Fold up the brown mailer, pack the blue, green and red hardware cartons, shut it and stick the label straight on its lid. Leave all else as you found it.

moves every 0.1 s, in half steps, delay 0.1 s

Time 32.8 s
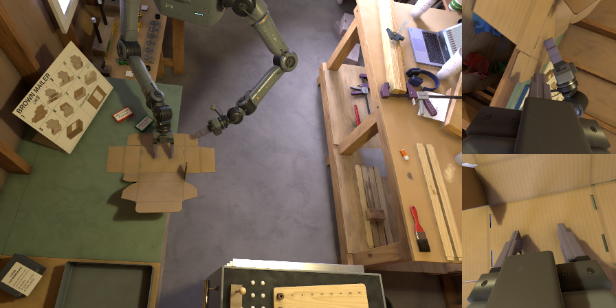C563 R470840404505574433400500493065e419788517 L506831432415532458478406474000e607770513

R460526514504510501500 L472502498500510500500 B501493524
R460526514504510501500 L474500496500510500500 B501493524
R460526514506510501500 L472500498500510500500 B501493524
R460526514506510501500 L474502498500510500500 B501493524
R462526515504510501500 L474502498500510500500 B502493523
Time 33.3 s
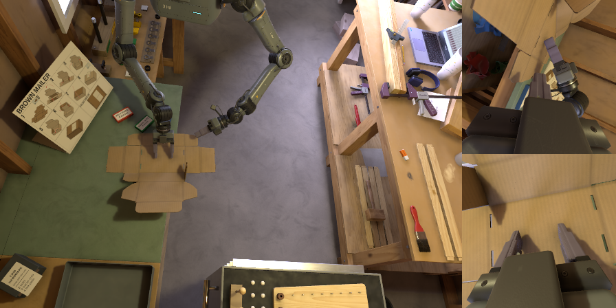C563 R470840404505574433400500493065e414789514 L506831432415531458478406475000e602772518

R462526515504508501500 L474502498500508500500 B502493523
R462526515504508501500 L474500496500508500500 B501494523
R462526513504508501500 L474502498502510500500e488500472 B501494523
R464526513506508501500 L476502499500510500500 B501494522
R466526513506508501500 L476500499500508500500 B501494521
